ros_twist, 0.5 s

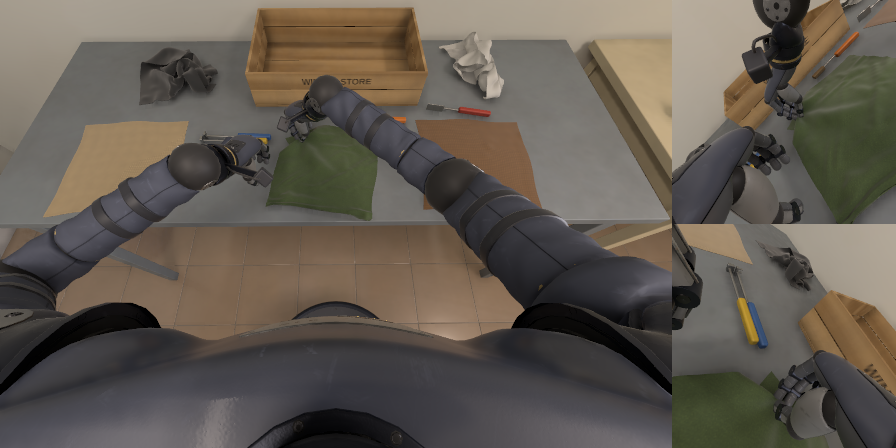R 632 100 20, -1 0 -100, 75 66 -1, 0, tips 16 44 121, 21 57 124, 4 57 124, -12 54 121, -27 56 109. L 485 184 73, 13 0 -99, -96 23 -13, 44, tips 15 -17 124, 21 -76 125, 4 -76 125, -12 -77 122, -28 -79 110. Base. Head 0 66. Camera 110 1 597, 41 0 -91, 0 -100 0

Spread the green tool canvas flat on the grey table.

right_twist: {linear: {x: 0.016, y: 0.007, z: -0.005}, angular: {x: 0.00, y: 0.02, z: 0.00}}
right_gripper: {position: 0.000}
right_thumb: {thumb_x: 0.000, thumb_y: 0.000, thumb_z: 0.000}
right_index: {index_x: 0.000, index_y: 0.000, index_z: 0.000}
right_middle: {middle_x: 0.000, middle_y: 0.000, middle_z: 0.000}
right_ring: {ring_x: 0.000, ring_y: 0.000, ring_z: 0.000}
right_little: {little_x: 0.000, little_y: 0.000, little_z: 0.000}
left_twist: {linear: {x: 0.027, y: 0.032, z: 0.008}, angular: {x: 0.00, y: 0.04, z: 0.02}}
left_gripper: {position: 0.045}
left_thumb: {thumb_x: 0.000, thumb_y: 0.000, thumb_z: 0.000}
left_index: {index_x: 0.000, index_y: 0.000, index_z: 0.000}
left_middle: {middle_x: 0.000, middle_y: 0.000, middle_z: 0.000}
left_ring: {ring_x: 0.000, ring_y: 0.000, ring_z: 0.000}
left_little: {little_x: 0.000, little_y: -0.002, little_z: 0.000}
cmd_vel: {linear: {x: 0.000, y: 0.000}, angular: {z: 0.000}}
head: {pan: 0.00, tilt: 0.00}
